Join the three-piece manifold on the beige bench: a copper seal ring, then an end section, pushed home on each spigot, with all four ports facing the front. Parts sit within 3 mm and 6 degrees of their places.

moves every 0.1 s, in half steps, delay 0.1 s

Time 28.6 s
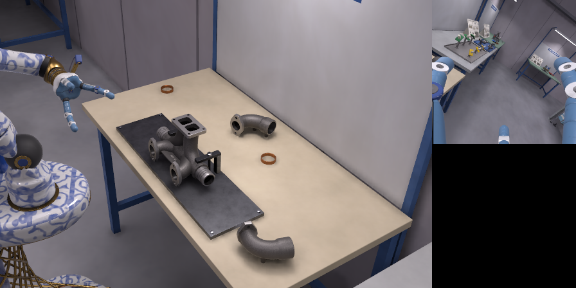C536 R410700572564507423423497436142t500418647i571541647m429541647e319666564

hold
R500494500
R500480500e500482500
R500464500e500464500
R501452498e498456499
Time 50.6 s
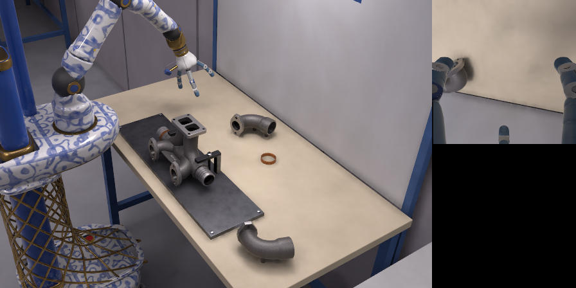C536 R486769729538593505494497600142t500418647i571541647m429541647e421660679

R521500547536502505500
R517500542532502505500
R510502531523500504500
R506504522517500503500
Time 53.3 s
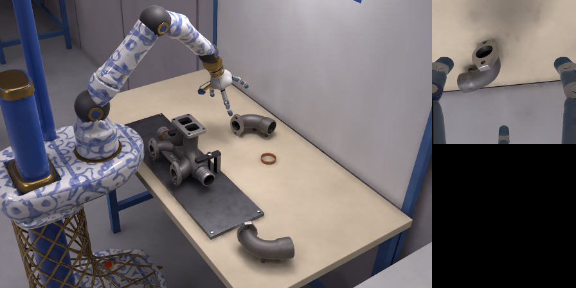C536 R522769696535589528496471596142t500418647i571541647m429541647e459663630

B503452500
B502459499
B502468499
B501478500
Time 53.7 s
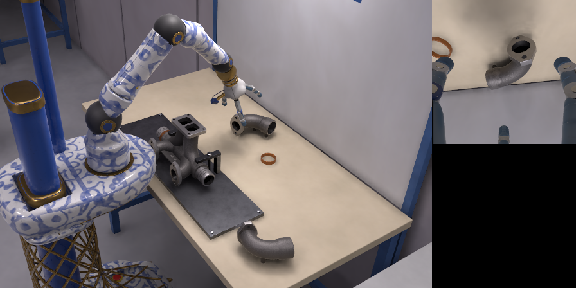C536 R533769681535589528496471596142t500418647i571541647m429541647e469663616

B501488500
hold
R499500502
hold
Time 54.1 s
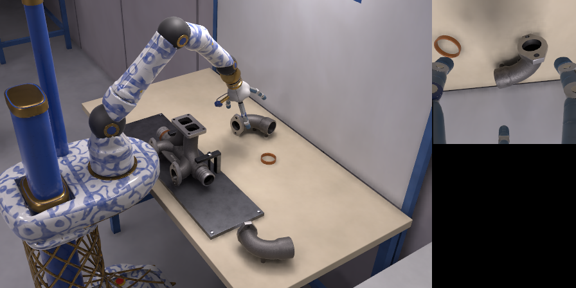C536 R535769679535589528496471596142t500418647i571541647m429541647e471663613

hold
R510502515496498507500
R518506536493498517500
R529508554489496526500
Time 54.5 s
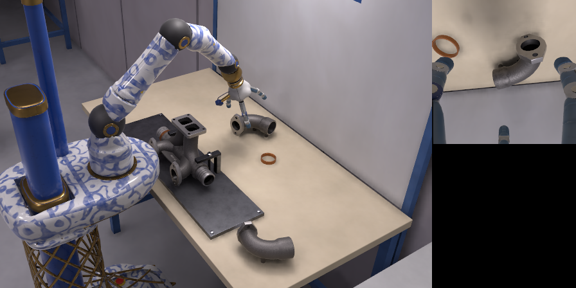C536 R536770682530592526497474597142t500418647i571541647m429541647e475667614

R534510566488494532500
R530522564488494532500
R521534551488496528500
R512538532492496518500
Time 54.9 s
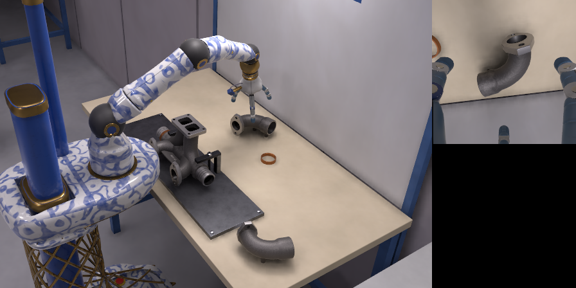C536 R542774695507598517499483599142t500418647i571541647m429541647e487689625

R505532515498498508500
R502518504499500502500
R500506500500500500500
hold
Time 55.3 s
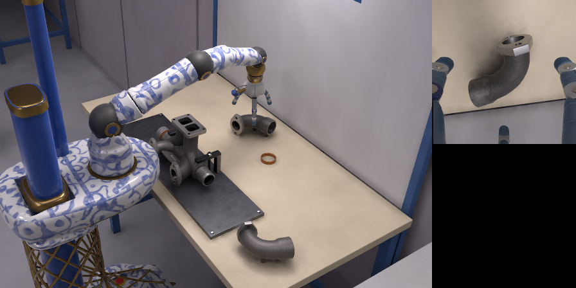C536 R543779696502599515499485599142t500418647i571541647m429541647e489697628

hold
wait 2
R503498499
hold
R503498499
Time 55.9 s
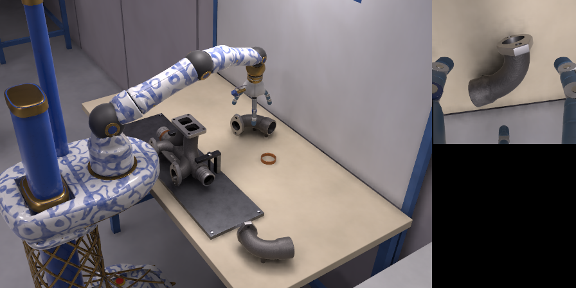C536 R543779696503599515499485599142t500418647i571541647m429541647e489697628

hold
hold
hold
R501518498
R503538499
